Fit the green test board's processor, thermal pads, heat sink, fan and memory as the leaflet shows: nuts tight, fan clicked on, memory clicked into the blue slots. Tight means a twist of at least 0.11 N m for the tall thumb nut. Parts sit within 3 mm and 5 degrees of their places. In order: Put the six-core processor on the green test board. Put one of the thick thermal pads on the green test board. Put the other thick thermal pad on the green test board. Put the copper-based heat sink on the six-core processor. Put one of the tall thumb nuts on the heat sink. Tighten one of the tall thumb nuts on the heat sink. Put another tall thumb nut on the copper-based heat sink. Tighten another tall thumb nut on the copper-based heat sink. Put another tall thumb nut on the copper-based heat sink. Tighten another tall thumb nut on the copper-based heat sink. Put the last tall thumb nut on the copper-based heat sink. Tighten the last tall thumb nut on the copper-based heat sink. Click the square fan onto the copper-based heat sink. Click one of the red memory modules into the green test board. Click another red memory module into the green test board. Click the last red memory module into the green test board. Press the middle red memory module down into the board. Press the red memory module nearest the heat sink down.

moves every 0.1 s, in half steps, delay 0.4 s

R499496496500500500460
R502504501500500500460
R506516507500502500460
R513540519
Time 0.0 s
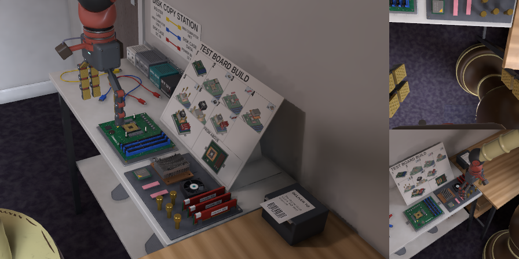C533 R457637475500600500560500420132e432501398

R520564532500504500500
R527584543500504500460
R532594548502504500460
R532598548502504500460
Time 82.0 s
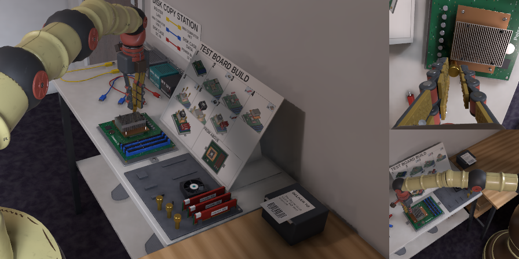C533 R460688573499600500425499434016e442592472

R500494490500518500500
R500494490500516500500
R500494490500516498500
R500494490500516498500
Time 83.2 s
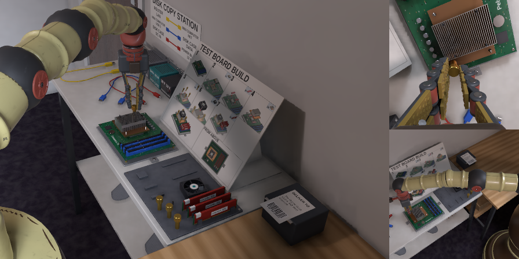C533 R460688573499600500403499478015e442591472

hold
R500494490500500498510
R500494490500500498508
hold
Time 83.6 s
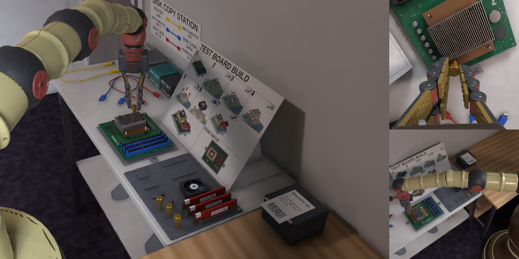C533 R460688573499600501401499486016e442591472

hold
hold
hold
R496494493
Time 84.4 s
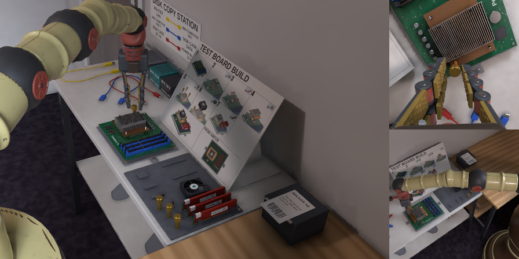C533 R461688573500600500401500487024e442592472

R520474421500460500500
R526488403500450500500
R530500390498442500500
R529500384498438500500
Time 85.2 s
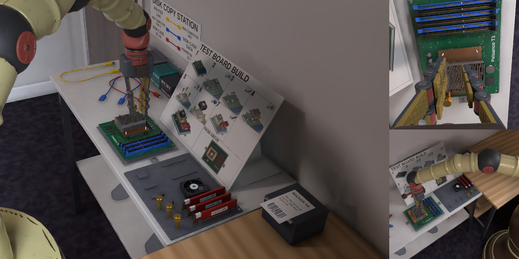C533 R466682551500600501415500448024e444562462

R531500383498436500500
R531500381498436500500
R531502383498436499500
R531502383498438499500
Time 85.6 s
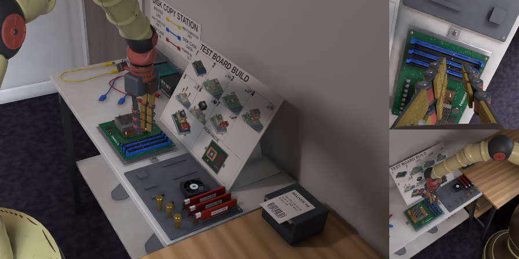C533 R473683528499600501445500417024e448547452

R531502383498436500500
R531502383500436500500
R530502388500440500500
R526502397498444499500
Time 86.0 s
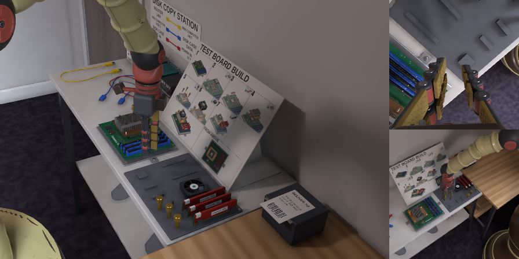C533 R479685505500600500486500401024e452537441

R524504412498452499500
R519508427498460499500
R512512450500472500500
R507514471500484500500
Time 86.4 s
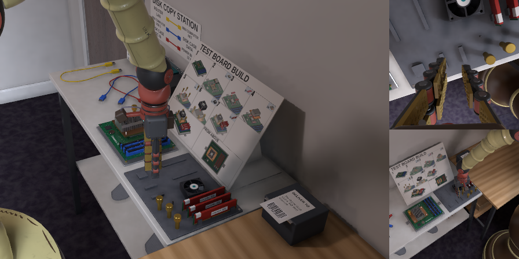C533 R485685483500600501528501404024e457530431

R503510487
R501504494
hold
hold
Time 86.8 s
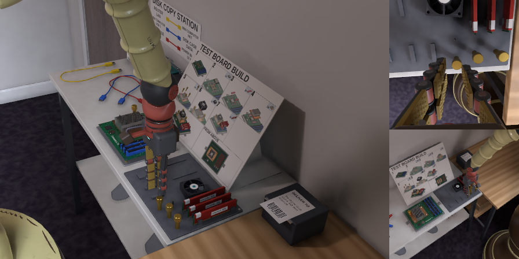C533 R489688470500600500551500414024e460528425

hold
hold
hold
R500498500
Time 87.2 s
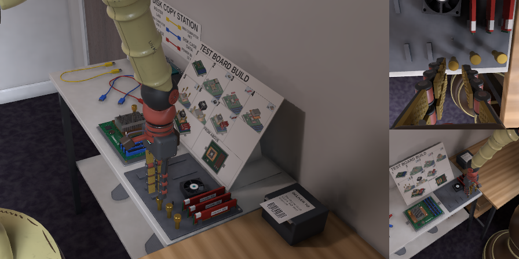C533 R489689469500600500552500415024e461529425

hold
R500496500
hold
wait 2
R500508498
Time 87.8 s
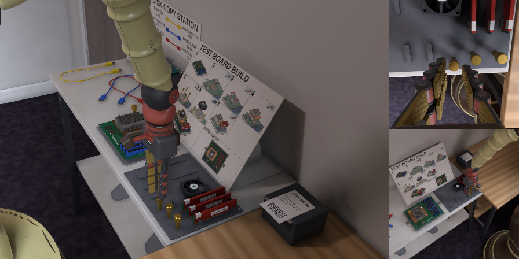C533 R489690469500600500552500415024e461529425

R500520498
R499526496
R501520498
R501510498
hold
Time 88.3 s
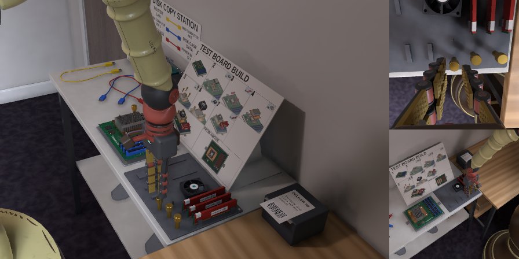C533 R489690469500600500552500415024e461529425

hold
R499496496500500500476
hold
R500498498
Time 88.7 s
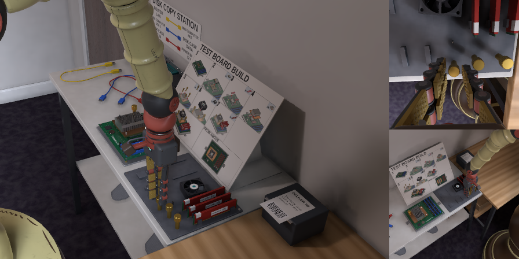C533 R489695469500600499552500415024e463533428

hold
hold
hold
hold
hold
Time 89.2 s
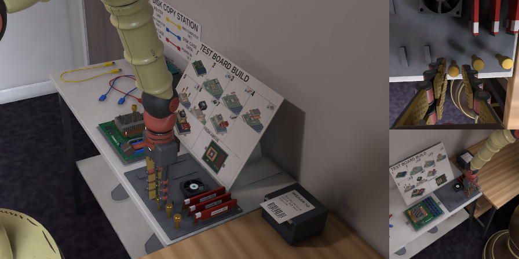C533 R489695469500600499552500415024e463533428

hold
hold
R500482498
R500468498500498500500
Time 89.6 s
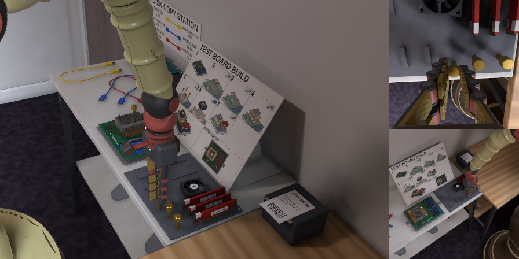C533 R489695469500600499552500415016e463533428

R497462505500490500500
R493468514500478500500
R486478528500460500500
R481484542500442500500
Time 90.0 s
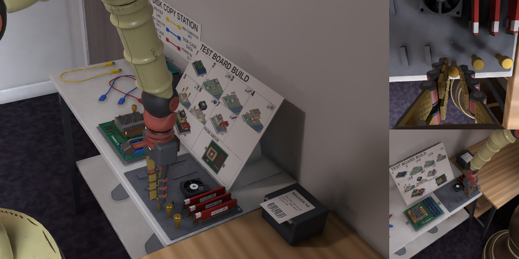C533 R489693469500600500552500415016e463532427

R477488555500420500500
R471490567502404500500
R467490574502392501500
R466490578502386501500
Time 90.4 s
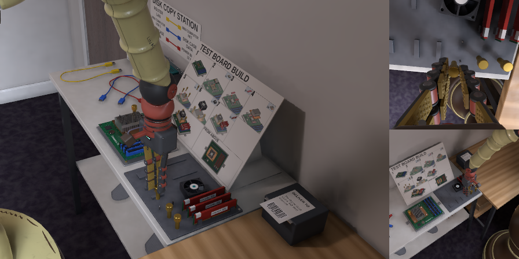C533 R488688473500600499568499427016e460529426

R467488582500384502500
R465490583502382500500
R465488583502382500500
R464488581502382501500
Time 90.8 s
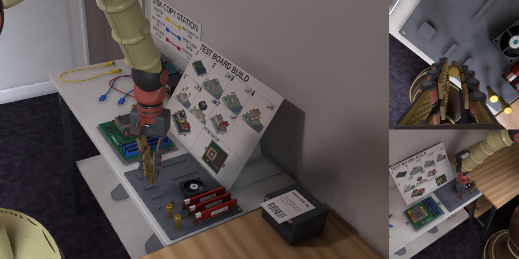C533 R482687487501600500599499485016e455531432

R464488581502382501500
R464490581502382501500
R464490581502382500500
R465488583502382500500
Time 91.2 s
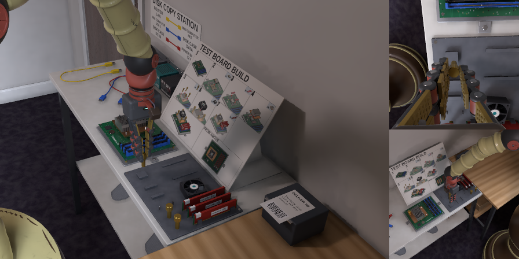C533 R475685505501600500578499562016e451535439

R464488581502382501500
R466488578502386501500
R470490569502400501500
R474492560502414500500
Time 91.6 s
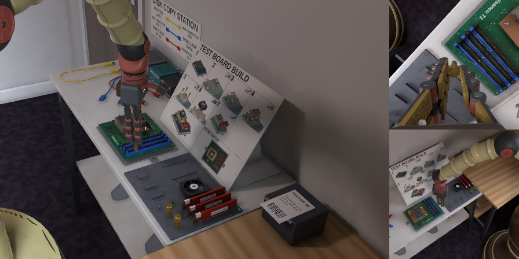C533 R468684521501600500508500600016e446541447

R477496551502426500500
R481500542502434501500
R487506530502452501500
R492510516502472501500
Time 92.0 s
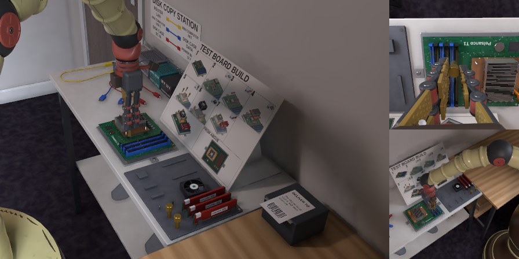C533 R461683537500600500439500579016e442548454

R497508505502488500500
R500502500
hold
R499496496
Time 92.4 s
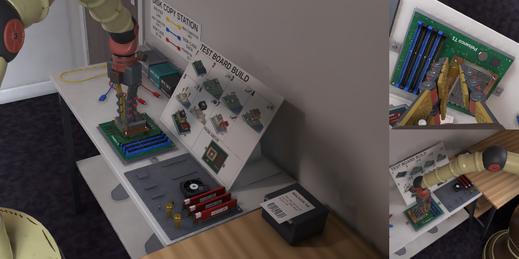C533 R458684545500600500412500548016e441554458

hold
Re502508518
Re502508518
hold
hold
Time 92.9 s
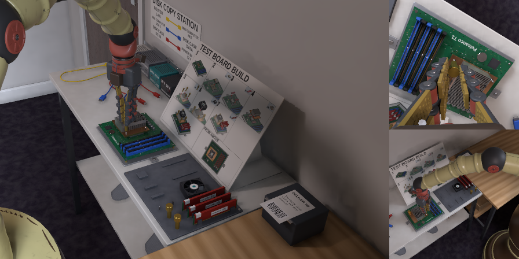C533 R458685546500600501411499546016e440556459

hold
R499496496500500500500
hold
R499496496
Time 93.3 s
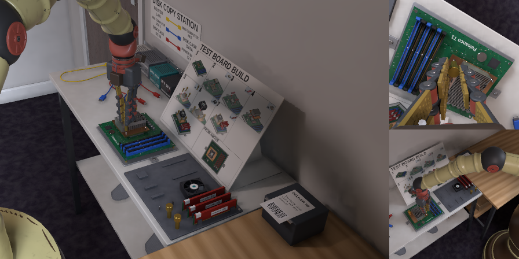C533 R457685546500600501411499546016e440555460

R499494496
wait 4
R500498498
R500500498
R500502498
R500504498
R499506496
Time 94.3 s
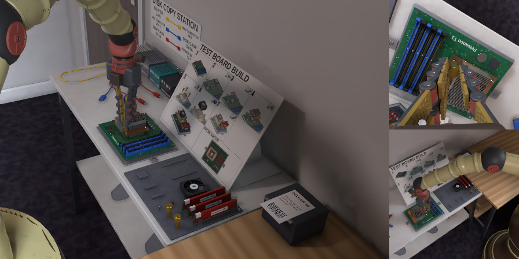C533 R457685546500600501411499546016e440555460

R499506496
R499504496
R500504498
hold
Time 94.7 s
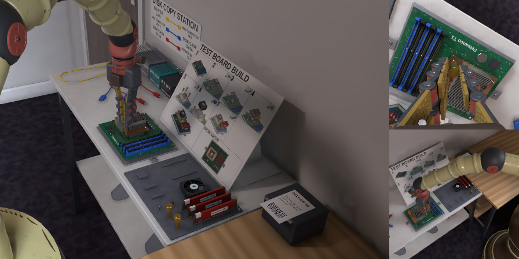C533 R457686546500600501411499546016e440556460

hold
R499496496
hold
hold
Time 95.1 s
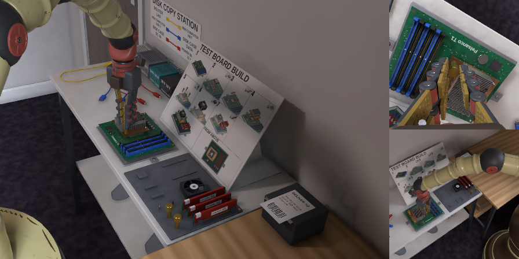C533 R457688546500600501411499546016e440557461

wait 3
R501496498500550500500
R501496498500600500500
R501496498500628500500
R501496498500628500500
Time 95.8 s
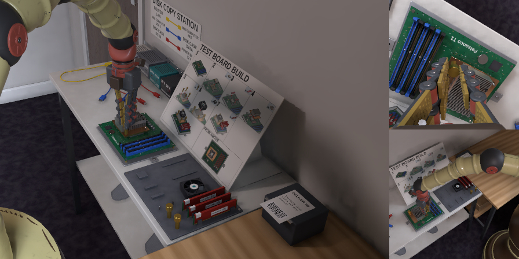C533 R457688546500600501411500546016e440557461

R501496498500630500500
R501496498500630500500
R501496498500630500500
R501496498500630500500
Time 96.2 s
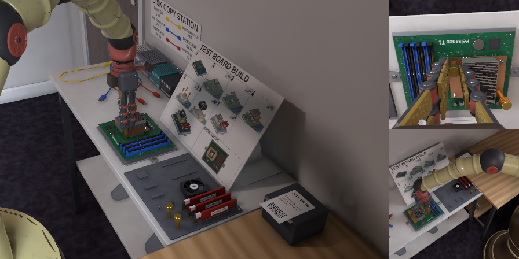C533 R457688546500600501457499590016e440557461

R501496498500630500500
R501496498500630500500
R501496498500630500500
R501496498500630500500
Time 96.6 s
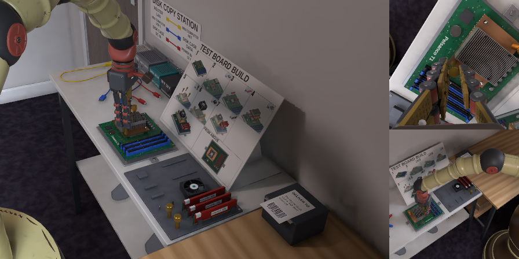C533 R457688546500600501544499590016e440557460

R501496498500628500500
R501496498500628500500
R501496498500630500500
R501496498500630500500
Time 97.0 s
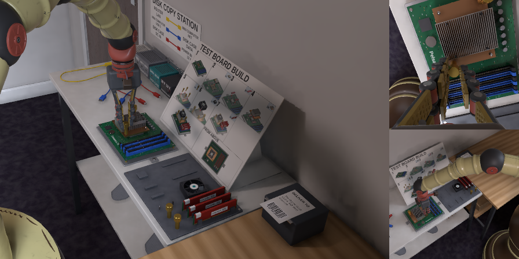C533 R457688546501600500598499522016e440557461

R501496498500630500500
R501496498502630500500
R501496498502630500500
R501496498500630498500
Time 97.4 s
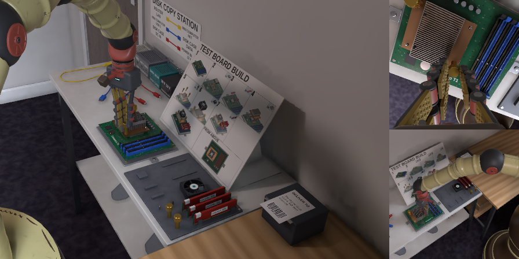C533 R457688546500600500578500438016e440558461

R501496498500630498500
R501496498500630500500
R501496498500630500500
R501496498500622500510
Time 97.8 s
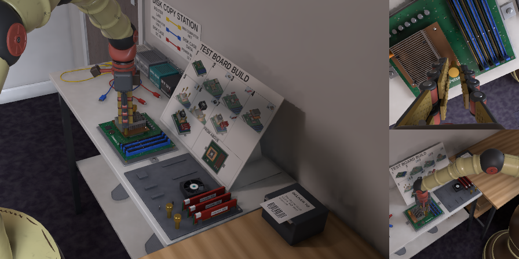C533 R457688546500600500500500400016e440558460

R501496498500580498507
R501496496500534498500
hold
R499496496
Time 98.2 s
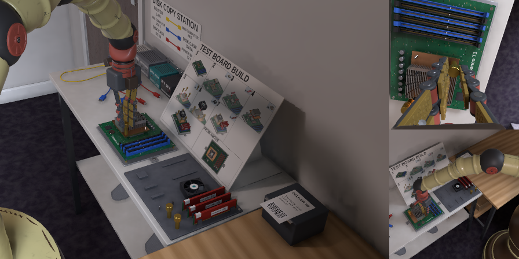C533 R457688546499600500422500438016e441558461

hold
R500496498500492500500
R500496498502450500500
R500496498502404500500
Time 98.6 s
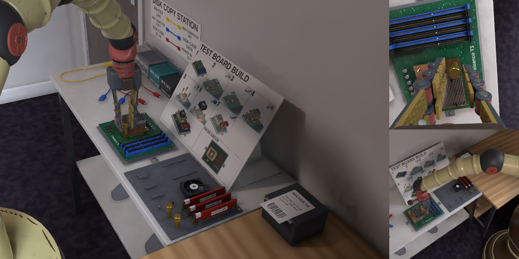C533 R458689546500600500409500459024e440558461

R499494496500376500500
R499494496500370500500
R500496498500370500500
R500496498500370500500
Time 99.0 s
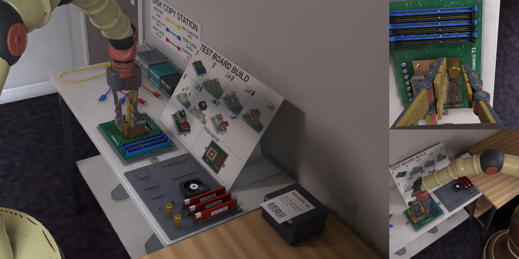C533 R457689546500600500420501440023e440558461

R500496498500370500500
R501494496500370500500
R501496496500370500500
R499494496500370500500
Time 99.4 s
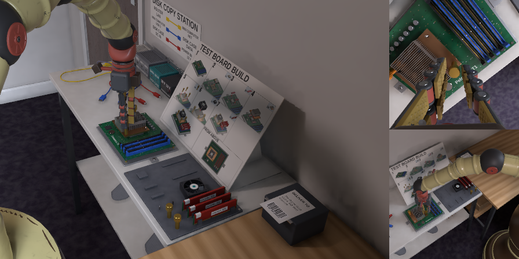C533 R457688546500600500496500400023e440558460

R500496498500372502500
R500496498500372502500
R501496498500370500500
R500494498502370500500
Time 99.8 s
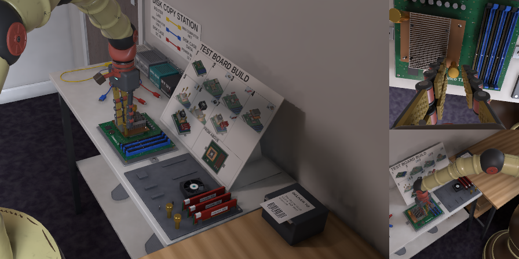C533 R457688546500600500576500435023e440558460

R499494496502370500500
R499496496500370500500
R499496496500370500500
R500496498500370500500
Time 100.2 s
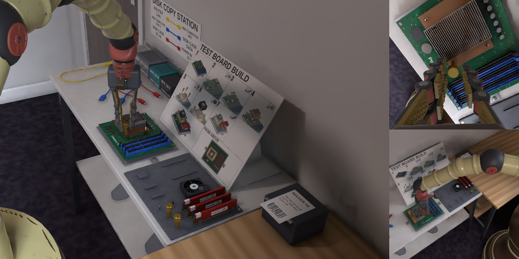C533 R458688546500600500598500518023e441558460

R500494498502370500500
R500494498502370500477
R500494498500370500500
R499496496500380500500
